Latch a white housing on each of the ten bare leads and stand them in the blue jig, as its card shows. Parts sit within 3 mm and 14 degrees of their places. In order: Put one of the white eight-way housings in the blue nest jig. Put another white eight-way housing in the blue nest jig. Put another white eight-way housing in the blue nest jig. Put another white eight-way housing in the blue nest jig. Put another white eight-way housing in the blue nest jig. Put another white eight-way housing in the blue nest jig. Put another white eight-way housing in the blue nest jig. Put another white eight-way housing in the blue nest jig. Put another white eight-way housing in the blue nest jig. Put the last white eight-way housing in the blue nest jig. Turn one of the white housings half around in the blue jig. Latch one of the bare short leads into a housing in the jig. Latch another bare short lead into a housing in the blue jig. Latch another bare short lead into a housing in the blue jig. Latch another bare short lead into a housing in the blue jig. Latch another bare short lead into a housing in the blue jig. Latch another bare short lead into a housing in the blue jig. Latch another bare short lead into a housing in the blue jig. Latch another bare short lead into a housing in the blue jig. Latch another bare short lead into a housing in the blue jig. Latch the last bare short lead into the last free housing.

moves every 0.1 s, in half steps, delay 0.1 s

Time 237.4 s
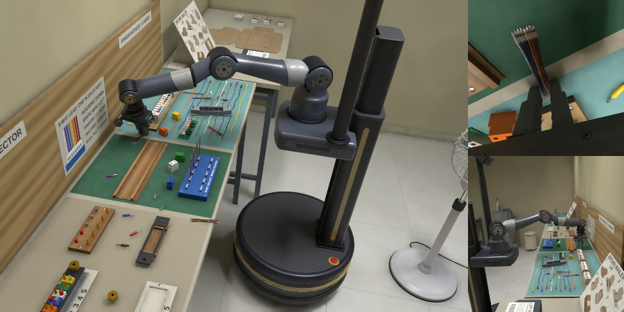C536 R422735593513594532407500536013e493654594

R504448500502496501500
R515418492503482499500
R529402483507466495500
R541394474514446491500
R548394468519430485500
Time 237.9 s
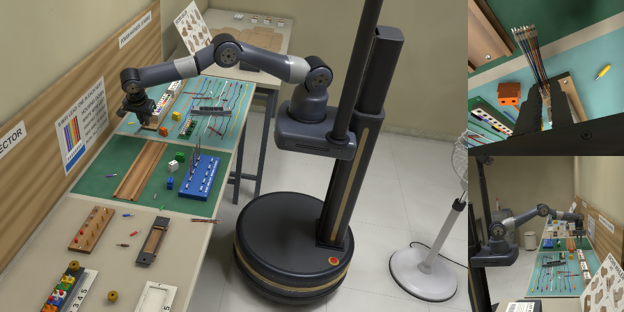C536 R426717590508592538402501518013e500632590

R555396463523420481500
R557404460525416477500
R557418455529414474500
R557434451533414472500
R557452442535414471500
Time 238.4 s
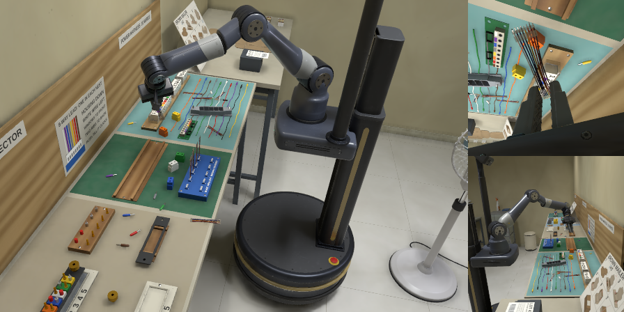C536 R440692579487581557419525446013e519609581

R557468437537416467500
R555484436540418466500
R551492436542420466500
R551496436546424467500
R549500435548424468500
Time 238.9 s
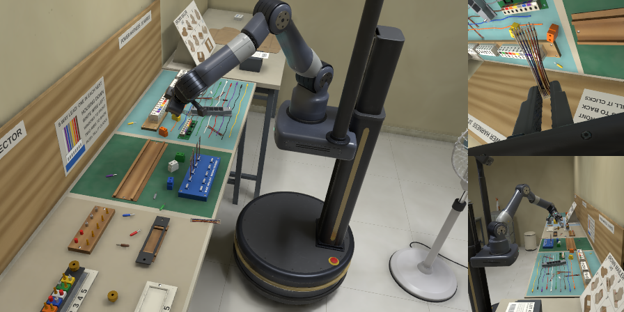C536 R455686562460566564490566426013e534602571

R551500436552424468500
R551498436554426469500
R551500436556428470500
R549500435558430474500
R551500432562430476500
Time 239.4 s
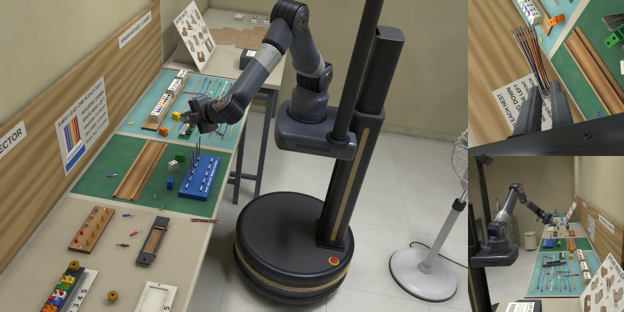C536 R469686543433549555549586483013e546600563

R554502431563430478500
R552514430565432479500
R546528429567436483500
R536552431572438483500
R528576438574442484500
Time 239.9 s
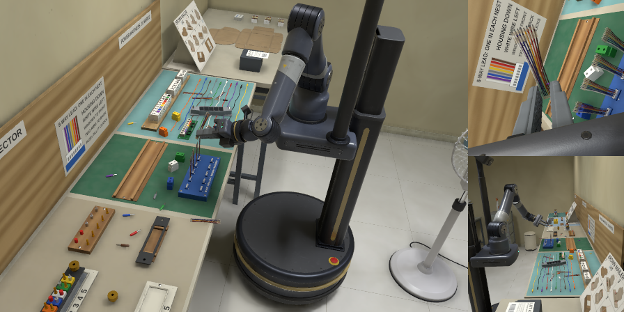C536 R483691524412537531547559566013e555604554

R510596449573448486500
R494606459569454488500
R473598473552468491500
R458580485532482494500
R452550498515492497500
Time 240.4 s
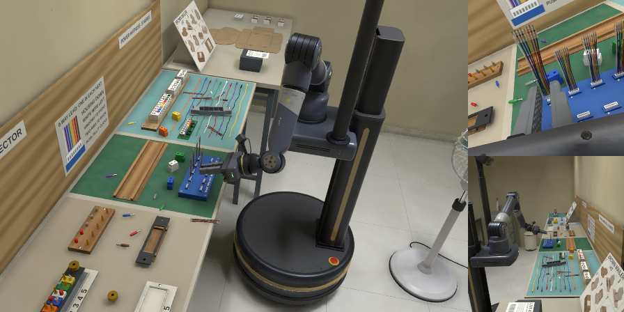C536 R481716512407533515517504598013e550623541

R456524507
R477506506
R492500503
hold
hold
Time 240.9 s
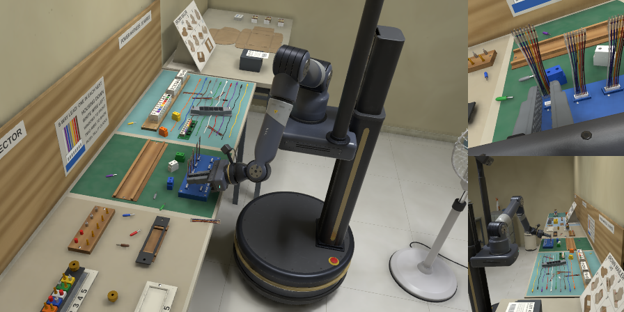C536 R474722512407534514515500599013e546626541

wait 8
R503502508504500497500
R503504513506500496500
R503506511509500496500
R503508508508500497500
R501508503505500498500
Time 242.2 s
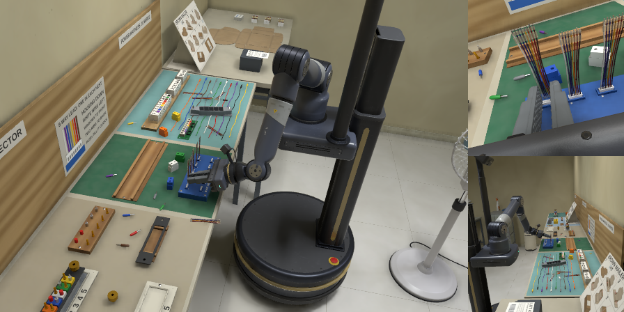C536 R474723514408535516515494599013e545627541

R499506502
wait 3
R501500503
hold
hold
R500500500
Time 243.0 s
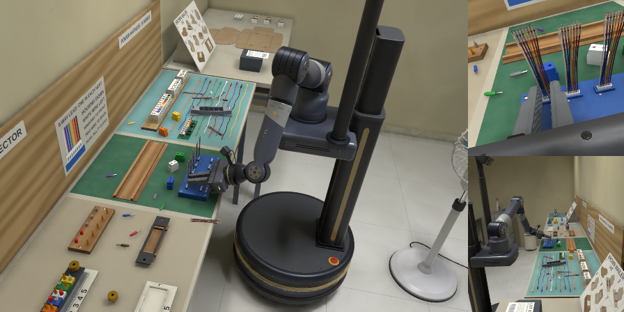C536 R474724514408535516515493599013e545628540

hold
hold
R500500500
R498500499
R496500498
R497500496
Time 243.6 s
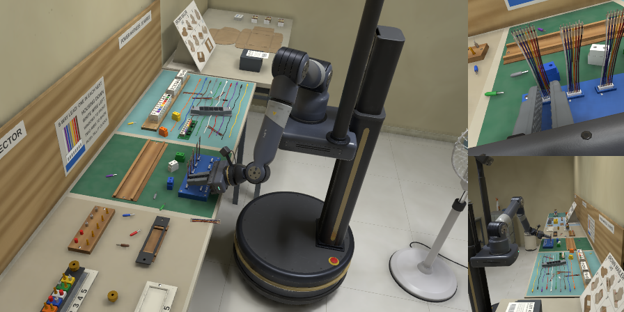C536 R474724514408535517515492599013e545628540

R497500496
R497498496
R497500496
R496500498
hold
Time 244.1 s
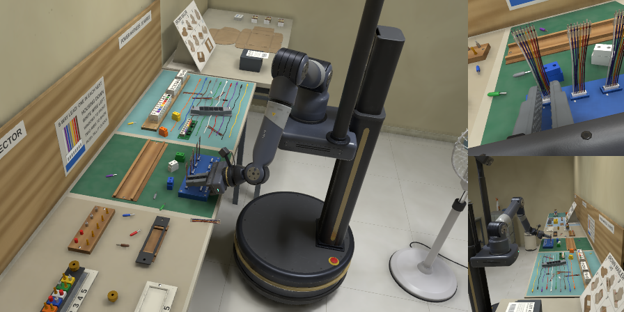C536 R473724513408535517515493599013e545629540

hold
hold
R501500503
R503498504
R504500506
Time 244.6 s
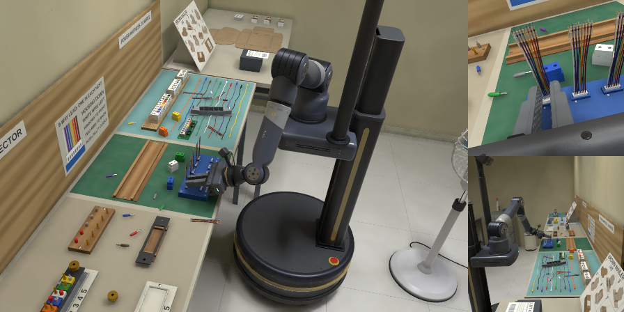C536 R473724513408535516515493599013e545628540

hold
R504500506
R504500506
R504502506
R503500504
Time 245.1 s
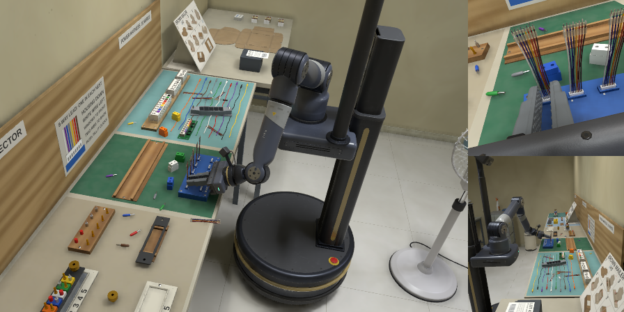C536 R474724514408535516515493599013e545628540

R503500504
hold
hold
R500500500
R498500495
R497500492
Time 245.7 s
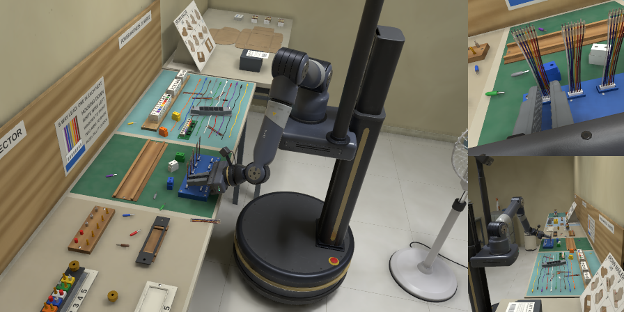C536 R474724514408535517515492599013e545628540

R497500492
R498500495
R499500497
R498500499496500500500
R499500502490500502500
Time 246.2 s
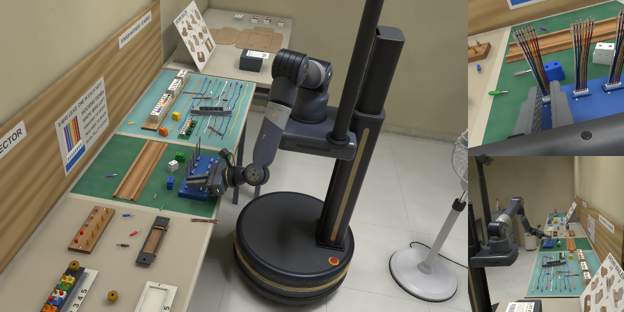C536 R473725512408536516515493599013e545629540

R501500503487500503500
R501502503487500503500
R501502503489500503500
hold
hold
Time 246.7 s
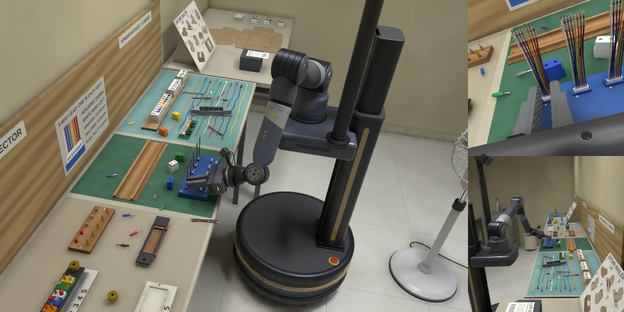C536 R473726512407535513515503599013e545629540

hold
R500500500
R500504500
R500508500
R499510502498498499500
hold
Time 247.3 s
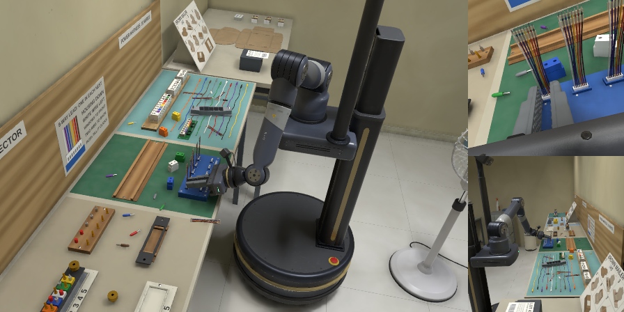C536 R473726512407534514515503599013e544630539

hold
hold
hold
R499500502500500500500
hold
hold
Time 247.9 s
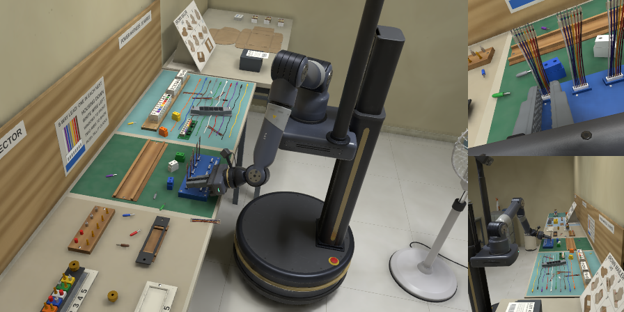C536 R473726512407533513515503599013e545630539

hold
R501498503500500500500
hold
hold
hold
R499498502500500500510
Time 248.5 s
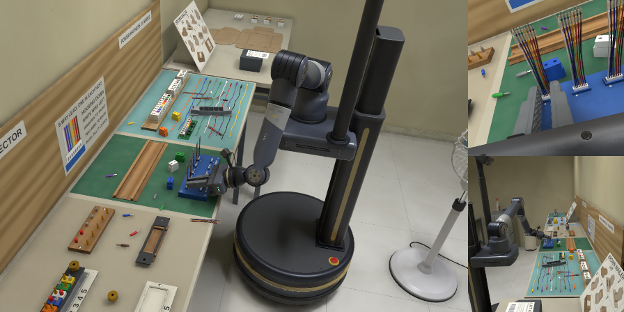C536 R473726512407534513515503599013e545630539

R499500502500500500509
hold
R502498501
R507496499498500499500
R522494496493502496500
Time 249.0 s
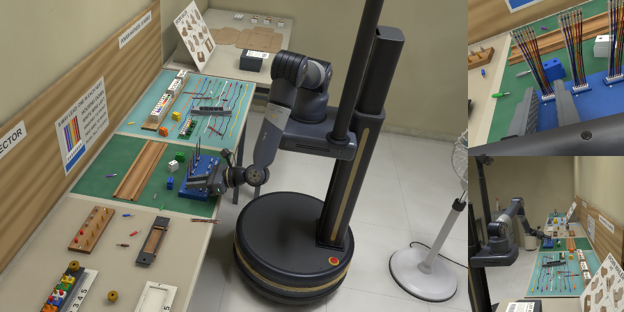C536 R474726512407534513515503599022e545629539

R536488491482506495500
R534472486458522494500
R522458484436536494503
R512454481422546494500
R508460480418552494505
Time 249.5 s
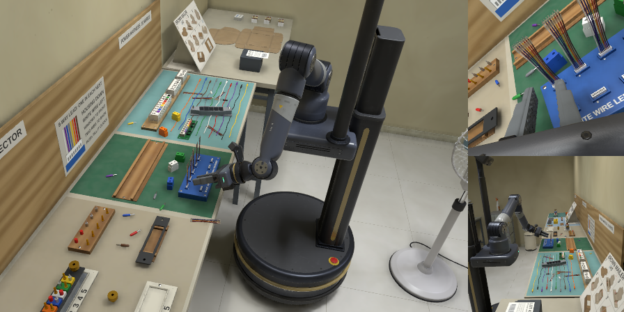C536 R481718508413546518539543581025e550620542

R507470472418554494500
R508480468420554493505
R508486466421558491500
R510490467424560490500
R511494465427562489500
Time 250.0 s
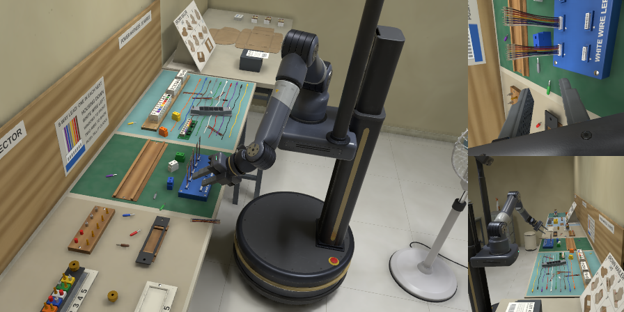C536 R483713499428567519568573501034e550615545

R509498464428562487500
R509500464431566485500
R512502463432570483500
R513510462436570480500
R510516463441570479500
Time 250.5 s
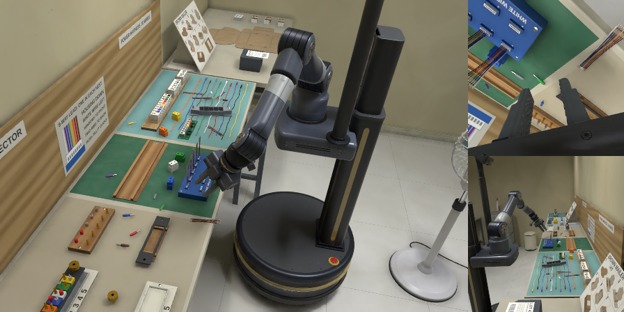C536 R486714488449586509550538422034e547616547

R509522464448568478500
R509526469456558480500
R508528480470544484500
R506524485480530487500
R504512493490514493500
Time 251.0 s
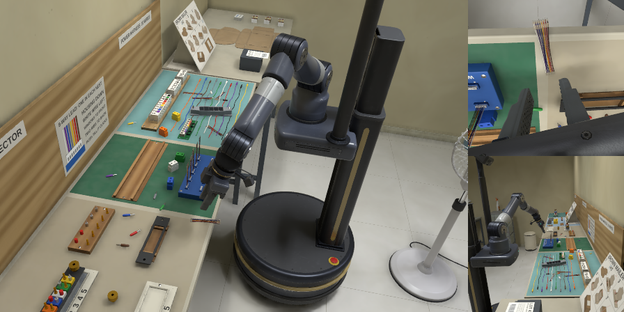C536 R488721481467594499507501400034e543621546

hold
hold
hold
R488508501499500502493
R477520502
R477536502501502503500
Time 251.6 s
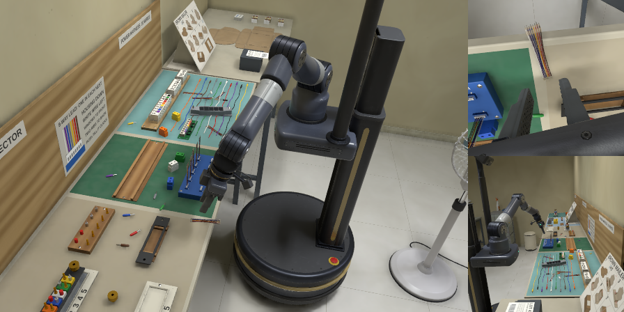C536 R487723480467594498506500400027e541623545

R484548501
R493548501499500502500
R497538501
R502526501
R502518501
